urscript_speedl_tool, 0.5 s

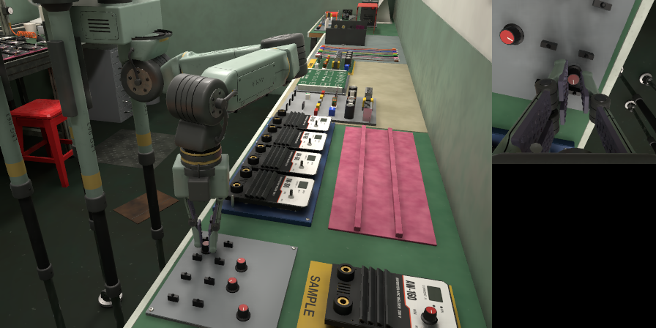R -71 428 572, 0 100 0, -100 0 2, 13. Base. Camera 1264, 0 45 89, 100 0 0

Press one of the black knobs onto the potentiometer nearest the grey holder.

speedl(in_tool([-0.012, -0.015, -0.087, 0.00, 0.00, -0.27]), a=5)
rq_move(238)
set_base([0.000, 0.000, 0.000])
